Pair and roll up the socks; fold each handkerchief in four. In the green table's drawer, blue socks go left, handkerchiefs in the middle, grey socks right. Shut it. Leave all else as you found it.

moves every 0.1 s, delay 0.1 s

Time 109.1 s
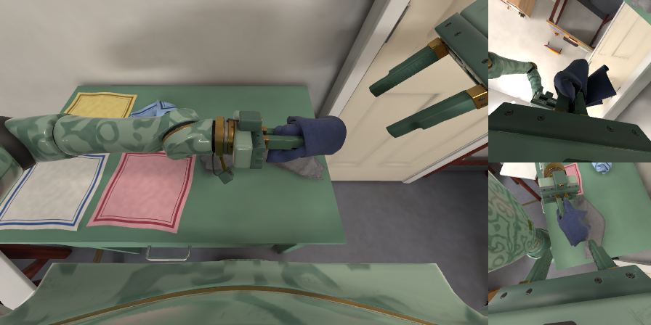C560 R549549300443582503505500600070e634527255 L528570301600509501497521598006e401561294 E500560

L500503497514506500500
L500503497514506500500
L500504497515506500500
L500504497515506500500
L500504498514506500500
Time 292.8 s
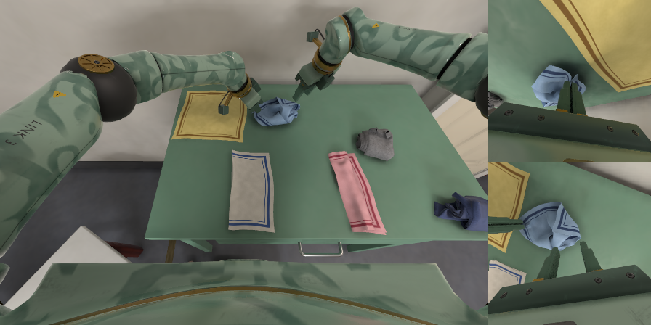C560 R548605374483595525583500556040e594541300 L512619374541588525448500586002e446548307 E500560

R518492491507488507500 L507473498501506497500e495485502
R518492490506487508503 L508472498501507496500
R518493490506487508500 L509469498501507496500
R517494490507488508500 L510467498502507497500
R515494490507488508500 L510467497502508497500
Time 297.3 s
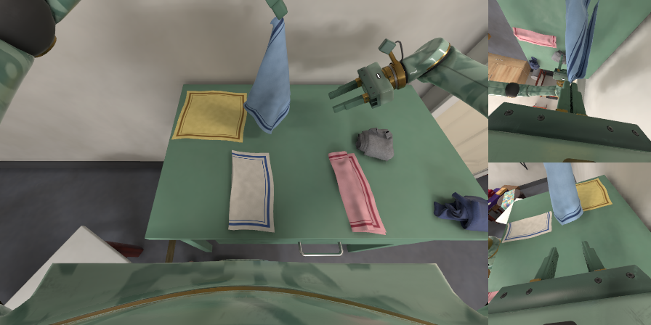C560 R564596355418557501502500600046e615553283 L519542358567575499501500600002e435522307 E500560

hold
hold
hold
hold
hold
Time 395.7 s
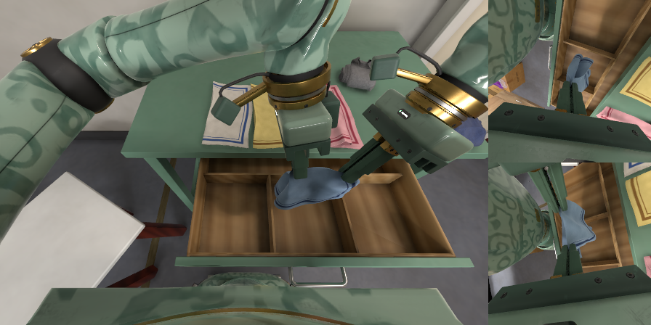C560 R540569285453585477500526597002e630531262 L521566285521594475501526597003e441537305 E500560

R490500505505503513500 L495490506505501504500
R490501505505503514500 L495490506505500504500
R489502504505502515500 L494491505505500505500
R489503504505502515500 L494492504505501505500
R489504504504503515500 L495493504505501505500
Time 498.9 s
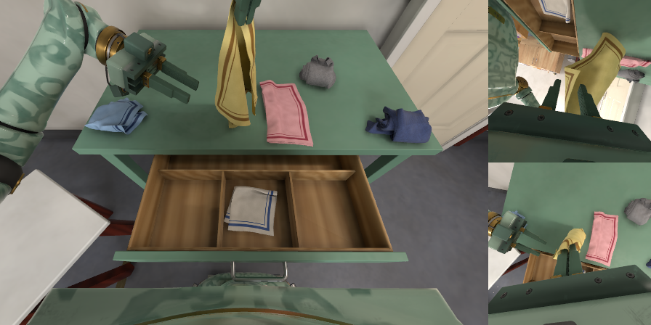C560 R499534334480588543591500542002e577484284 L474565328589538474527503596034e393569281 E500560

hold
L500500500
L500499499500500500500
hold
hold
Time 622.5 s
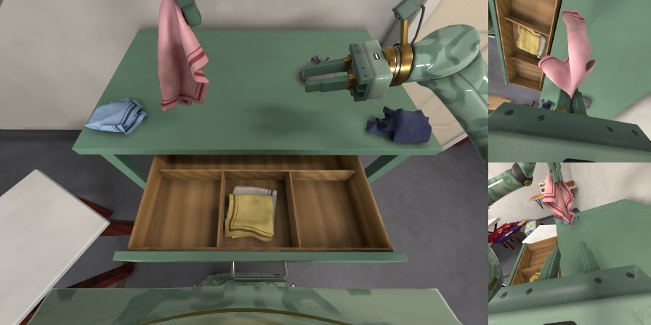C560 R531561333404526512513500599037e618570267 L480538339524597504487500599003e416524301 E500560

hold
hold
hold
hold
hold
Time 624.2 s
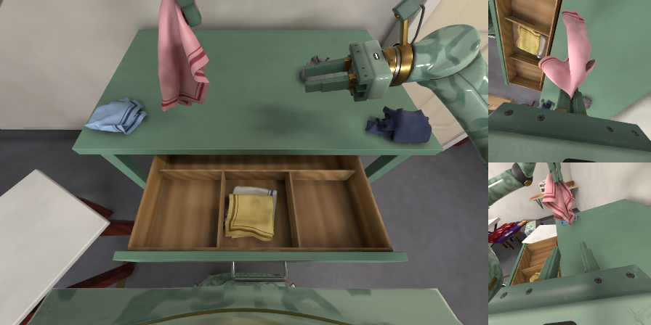C560 R531561334404526512513500599037e618570267 L480538339524597504487500599003e417524301 E500560

R488504502500500504500 L505497500
R485506503500499505500 L506496500
R484506503501499506500 L507496499
R484506503501500506500 L507496499
R485506503501500506500 L507496499
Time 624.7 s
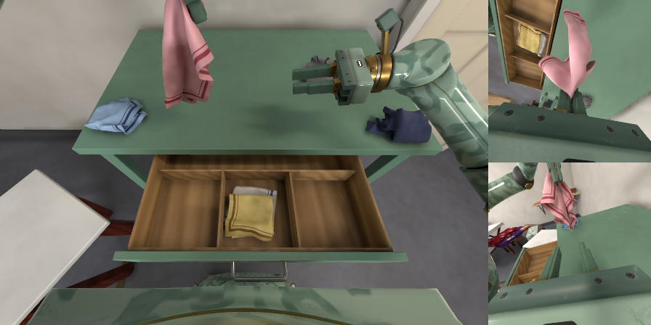C560 R524564335402517512512500599034e612576269 L483536339524597504487500599003e420523302 E500560

R484507503501500506500 L507496499
R484507503501500506500 L507496500
R484506504501499506500 L507496499
R485506503500499506500 L507496499
R484507503500500506497 L507496499
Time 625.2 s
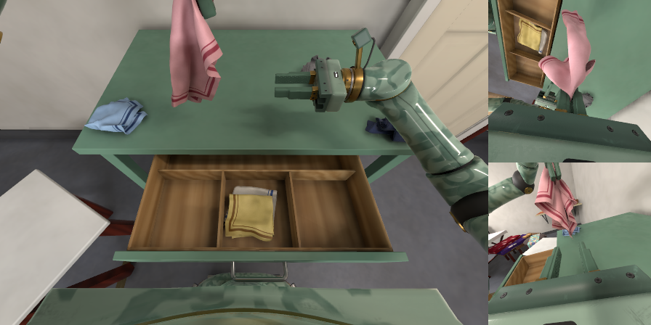C560 R515568337401506511511500599034e604583270 L487535339524597504487500599003e423521302 E500560

R484506503501500506500 L507496499
R485506504501500506500 L507496499
R485506503501500506500 L507496500
R485506503501500505500 L507496500
R484506503501499505500 L507496499
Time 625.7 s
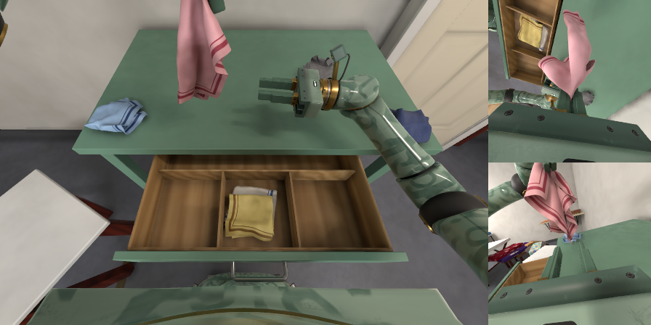C560 R507572339401495510510500599031e594590271 L490533339524597504487500599003e427519303 E500560

R485506503500499506500 L507496499
R488505503500500505500 L505497499
R492504502501500503500 L504498499
R495502500
L501499499
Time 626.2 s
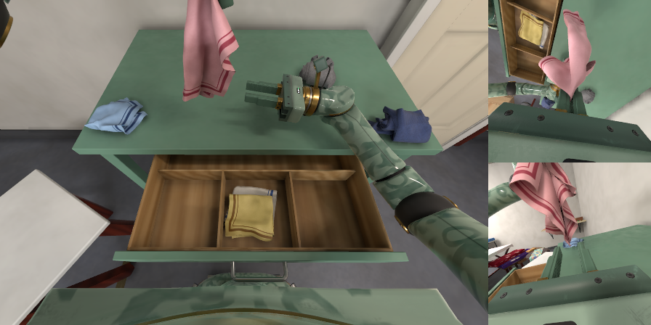C560 R500575341401486509509500600031e587593272 L493532339524597504487499599003e429518303 E500560

hold
hold
hold
hold
hold
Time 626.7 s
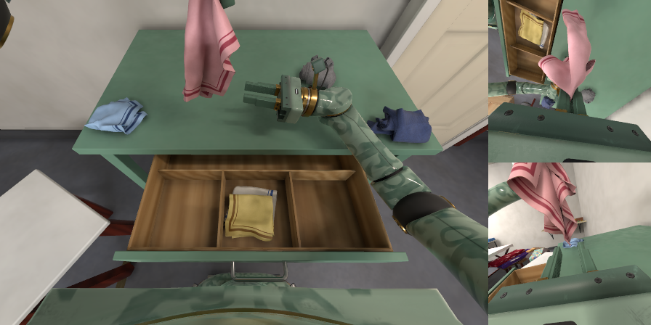C560 R500575341401487509509500600031e588593272 L493532339524597504487499599003e429518303 E500560

hold
hold
hold
hold
hold
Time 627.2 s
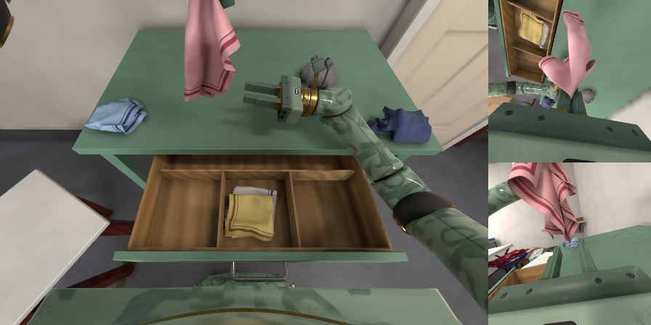C560 R500575341401487509509500600031e588593272 L493532339524597504487499599003e429518303 E500560

hold
hold
hold
hold
hold
hold
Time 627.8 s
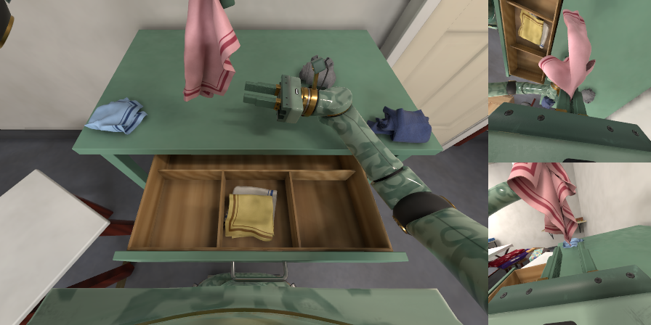C560 R500575341401487509509500600031e588593272 L493532339524597504487499599003e429518303 E500560

hold
hold
hold
hold
hold
hold
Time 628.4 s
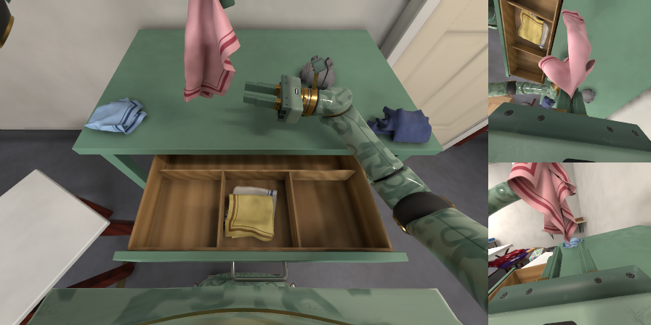C560 R500575341401487509509500600031e588593272 L493532339524597504487499599003e429518303 E500560

hold
hold
hold
R496499500
R492498500
R487498500500500499500
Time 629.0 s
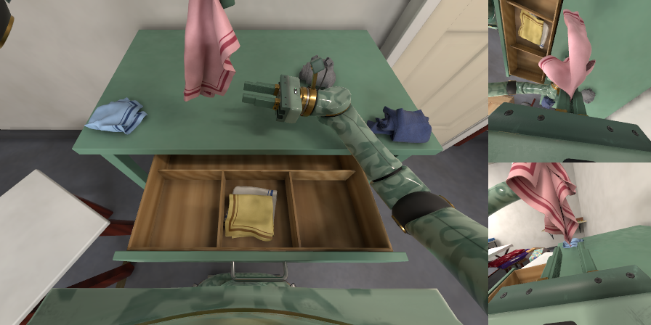C560 R498574341401487509509500600031e586593273 L493532339524597504487499599003e429518303 E500560

R484498500500500498500
R482498500500500497500
R481498500499501497500
R482498500
R483498500500500498500
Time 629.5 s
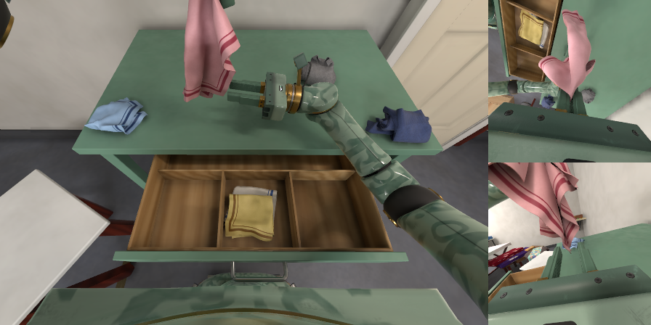C560 R489574342401491510510501600031e582592276 L493532339524597504487499599003e429518303 E500560

R486499501
R490499500500500498500
R495499499
hold
hold
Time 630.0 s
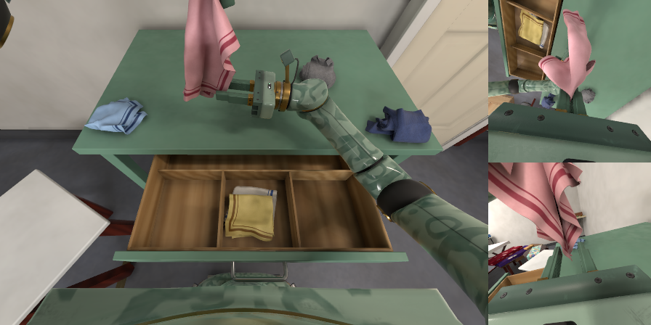C560 R484574342401493509509500600031e580591278 L493532339524597504487499599003e429518303 E500560

hold
R500499500500500500469
hold
hold
hold
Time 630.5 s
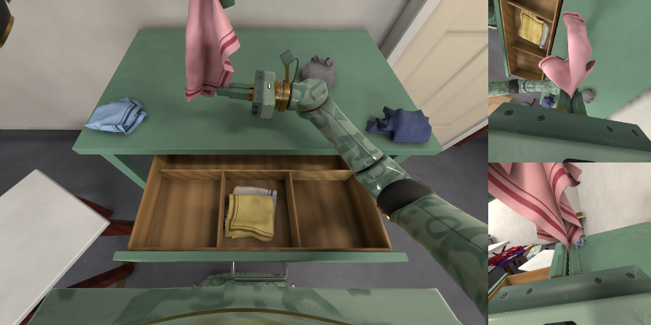C560 R484574342401493509509500600002e580591278 L493532339524597504487499599003e429518303 E500560

hold
hold
hold
hold
hold
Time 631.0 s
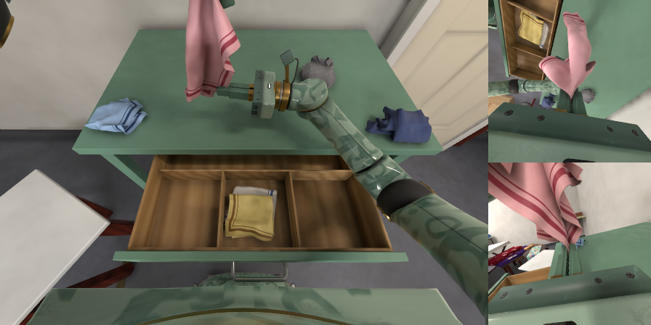C560 R484574342401493509509500600002e580591278 L493532339524597504487499599003e429518303 E500560

hold
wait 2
R504498498500500498500 L494499499500500499500
R508495498500499495500 L487499499500500498500
R512493498500498491500 L479500499500501497500
R515490497499498489500 L474502500501501496500
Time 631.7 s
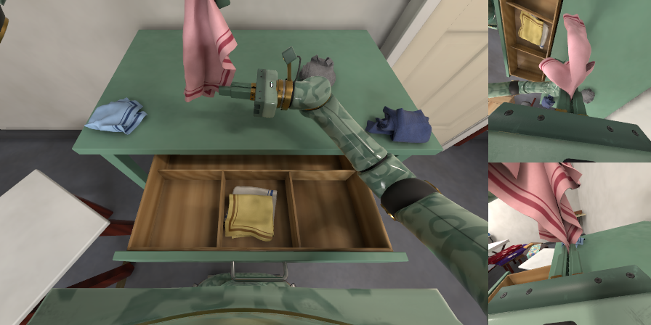C560 R486572342400498508508500600002e584587280 L490532339526596504487500599003e424519302 E500560

R515488498499498488500 L472503500501501496500
R512488497499497488500 L472503499500502496500
R510487498500497488500 L473504499500502495500
R508486498500498487500 L474506499500502495500
R506484498500498486500 L475510499500502494500
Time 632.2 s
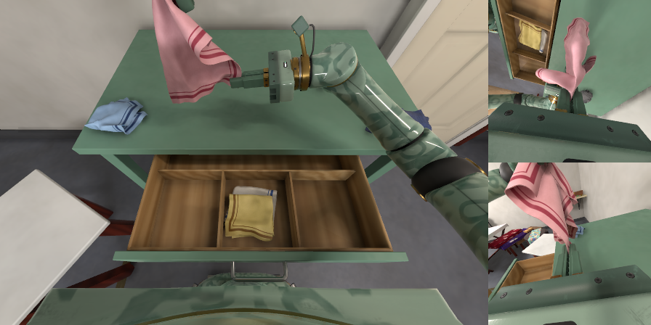C560 R493567341402518505505500600002e592577285 L477533339534594504490499599003e412525300 E500560

R504482498500497486500 L476513499501503494500
R504482499499497486500 L476516499501503494500e481528491
R504482499499497486500 L477517499500502493500
R504482499500497486500 L478516499500502493500
R502483498501497486500 L480513498500503494531
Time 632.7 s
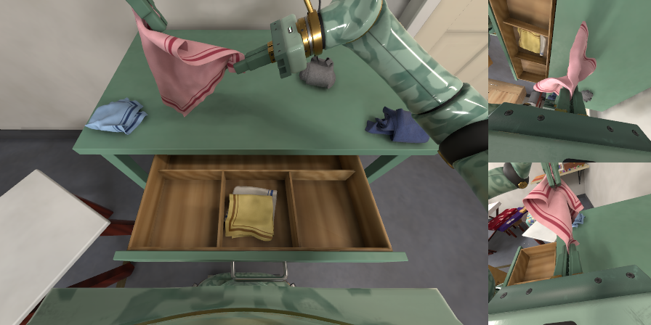C560 R496557340410544499499500600002e594556294 L462542339546589503495500600003e398541294 E500560

R501484498501498488500 L483509498500503494500
R501486499500498489500 L485505498500502493540
R501485499500498488500 L484502497500502493513
R499484499501498486500 L484500497500502493500
R499482500502498485500 L483499496500503492500
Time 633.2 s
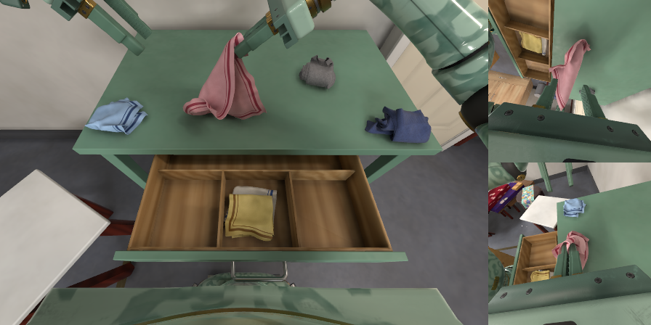C560 R496549340423564496496500600002e589540299 L453546338557582501499500600045e392547288 E500560

R498480500501498485500 L482499495500503491500
R498480500501498485500 L483499495500503492500
R498480500501498485500 L486499495500504492496
R499481500501499486500 L490500494499504492500
R498484499501500489500 L494501494499503493500
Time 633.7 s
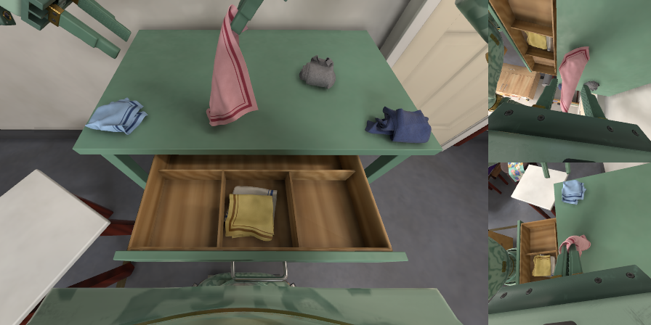C560 R495539340442581495492500600002e580523302 L445546336568573497505499600042e388551284 E500560

R498488499501500492500 L497502495500502495500e499509497
R499492500501500495500 L499502497500502497500
R500496500501500497500
hold
L500500499500500500500
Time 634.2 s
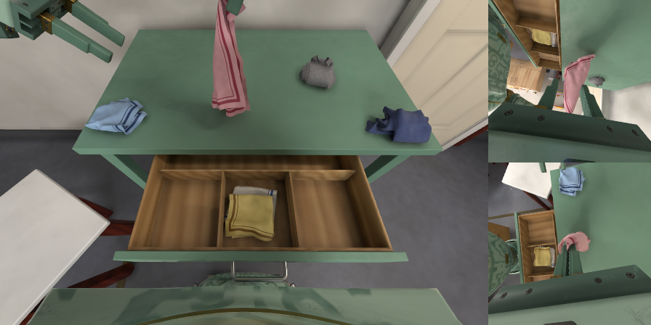C560 R494534340453588496492500600002e573513301 L443547334574567494509499600041e387554282 E500560

L500500499
hold
hold
hold
hold
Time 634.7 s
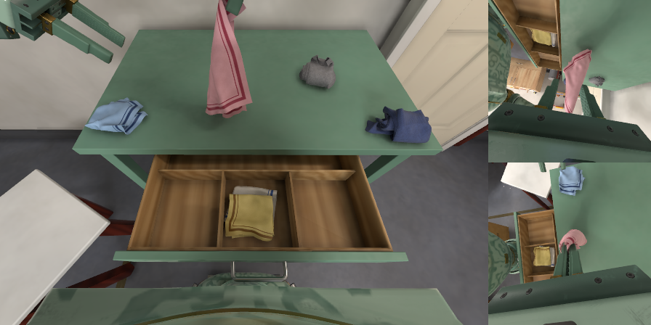C560 R494534340453588496492500600002e573513301 L443547334574567494509500600041e387554282 E500560

hold
hold
hold
hold
hold
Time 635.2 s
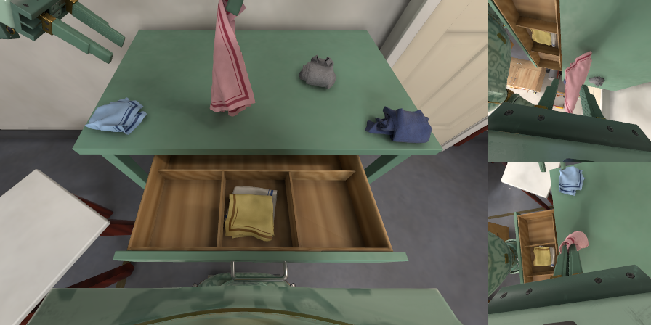C560 R494534340453588496492500600002e573513301 L443547334574567494509500600041e387554282 E500560

hold
hold
hold
hold
hold
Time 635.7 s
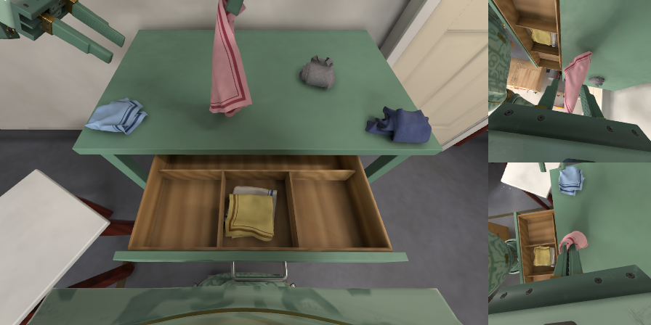C560 R494534340453588496492500600002e573513301 L443547334574567494509500600041e387554282 E500560

hold
hold
hold
hold
hold
